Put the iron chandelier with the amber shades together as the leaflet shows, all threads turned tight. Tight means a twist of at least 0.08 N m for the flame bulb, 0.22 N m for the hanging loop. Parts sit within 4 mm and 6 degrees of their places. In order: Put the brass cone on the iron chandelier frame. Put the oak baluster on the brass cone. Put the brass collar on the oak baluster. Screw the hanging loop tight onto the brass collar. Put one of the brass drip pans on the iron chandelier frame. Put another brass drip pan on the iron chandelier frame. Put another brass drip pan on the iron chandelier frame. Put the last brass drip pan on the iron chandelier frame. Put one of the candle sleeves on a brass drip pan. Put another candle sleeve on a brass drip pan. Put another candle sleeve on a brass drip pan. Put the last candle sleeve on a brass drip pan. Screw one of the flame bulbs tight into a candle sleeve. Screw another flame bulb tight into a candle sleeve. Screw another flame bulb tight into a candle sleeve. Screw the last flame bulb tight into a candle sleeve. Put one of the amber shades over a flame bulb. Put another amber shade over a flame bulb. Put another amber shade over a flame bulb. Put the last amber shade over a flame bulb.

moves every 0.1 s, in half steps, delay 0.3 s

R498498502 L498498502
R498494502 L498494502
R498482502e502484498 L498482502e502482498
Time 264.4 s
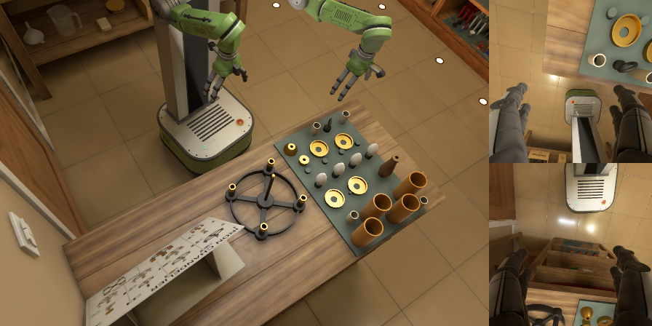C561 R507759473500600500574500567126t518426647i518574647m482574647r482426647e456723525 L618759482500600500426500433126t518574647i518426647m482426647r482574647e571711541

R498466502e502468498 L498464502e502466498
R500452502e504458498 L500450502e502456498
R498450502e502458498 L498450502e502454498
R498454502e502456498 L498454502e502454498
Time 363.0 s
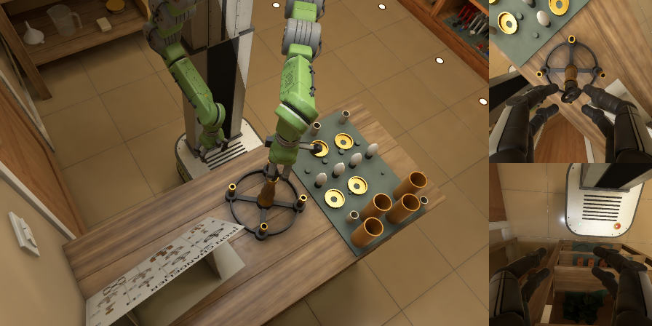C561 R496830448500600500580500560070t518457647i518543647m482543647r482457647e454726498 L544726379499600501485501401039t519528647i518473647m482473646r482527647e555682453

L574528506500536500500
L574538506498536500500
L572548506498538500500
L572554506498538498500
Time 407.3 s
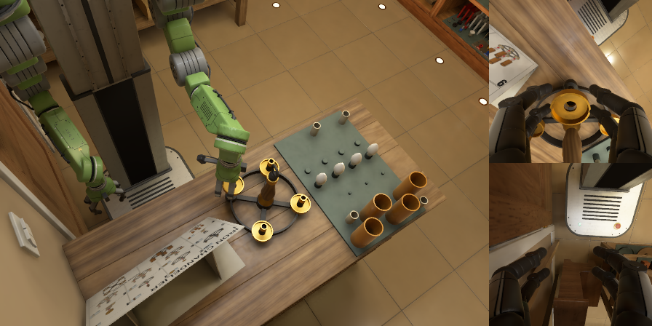C561 R405830392500600500580500560070t518457647i518543647m482543647r482457647e363726442 L511764383500600500518500598055t518535646i518465647m482462647r482538647e479714452

Lm500523495r500477495
hold
L500500502r500476495
Lm500524495
hold
Lr500475495
Lm500525494
L500500502500500498500r500474494
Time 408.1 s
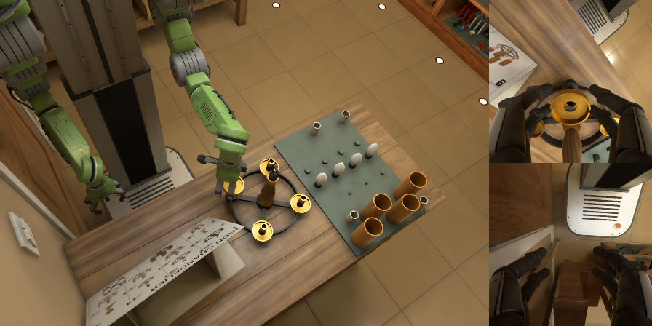C561 R405830392500600500580500560070t518457647i518543647m482543647r482457647e363726441 L511764383500600500518500598055t518535646i518465647m482463647r482538647e479714452

L498504502498500492500
L496506502498500490500
L496506502498500492500m500526494r500473494
L496508502498500494500
L498508500
L500508500500500500500m500527493
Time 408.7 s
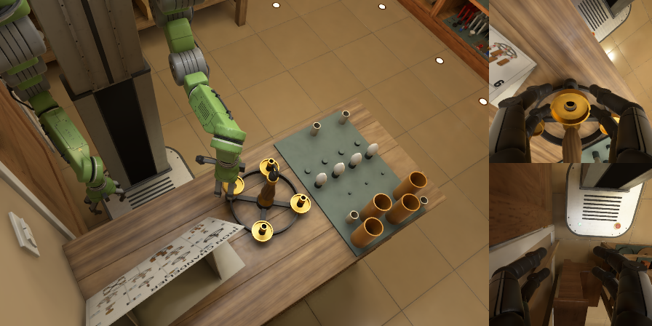C561 R405830392500600500580500560070t518457647i518543647m482543647r482457647e363726441 L511765383504600499518500598055t518535646i518465647m482463647r482538647e478715453

L500508500r500472493
L500506502
hold
Lm500528493r500471493
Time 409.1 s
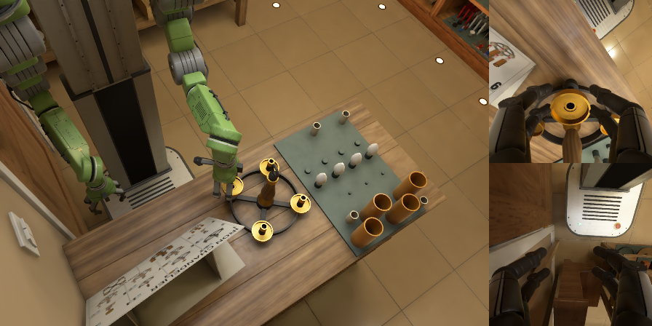C561 R405830392500600500580500560070t518457647i518543647m482543647r482457647e363726442 L510767383507600499518500598055t518535646i518465647m482463647r482538647e477716454

hold
hold
L500518500r500470492
L500538500m500529492
L500546502
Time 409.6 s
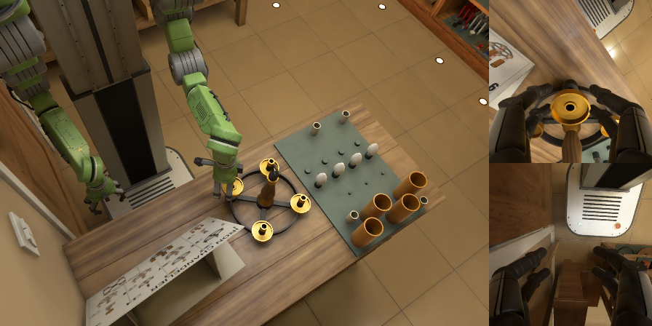C561 R405830392500600500580500560070t518457647i518543647m482543647r482457647e363726441 L510768383507600499518500598055t518535646i518465647m482463647r482537647e477717454

L500544500r500469492
L500536502
L500524502t500503500i500496500m500527493r500472493
L500512502t500509500i500491500m500521495r500477495
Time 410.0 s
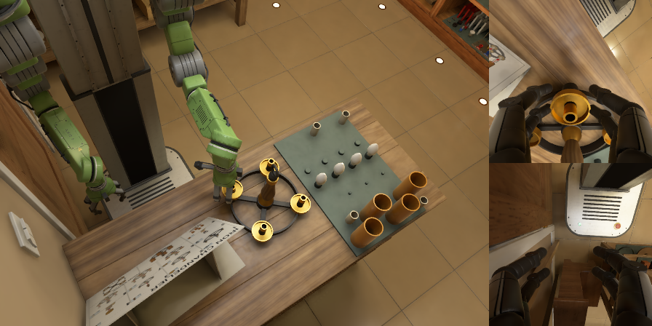C561 R405830392500600500580500560070t518457647i518543647m482543647r482457647e363726442 L510774383506600499518500598055t518535646i518465647m482463647r482537647e477719455

Lt500508500i500492500m500520495r500479495
Lm500519495r500480495
Lm500518496r500481496
Lm500517497r500482496
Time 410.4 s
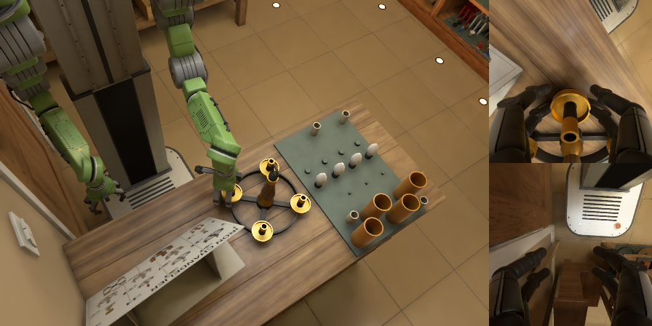C561 R405830392500600500580500560070t518457647i518543647m482543647r482457647e363726442 L510780384506600499518500598061t518539647i518461647m482463647r482538647e477721455

Lm500516497r500484497
Lm500515497r500485497
Lm500514498r500486497
Lm500513498r500487497
Lm500512498r500489498
Lm500510498r500490498
Lm500509499r500491499
Lm500508499r500492499
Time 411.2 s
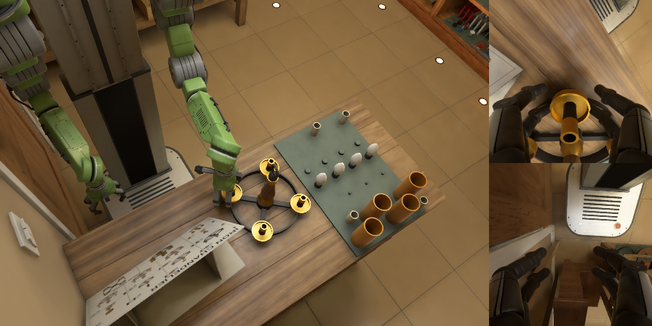C561 R405830392500600500580500560070t518457647i518543647m482543647r482457647e363726441 L510780384507600499518500598071t518544646i518456647m482462646r482538646e477721455

Lm500507499r500493499
Lm500506500r500494500
Lm500505500r500495500
Lm500504500r500496500
Lm500504500r500497500
Lm500503500r500498500
Lm500502500r500499500
Lm500501500r500499500
Lm500500501r500501500
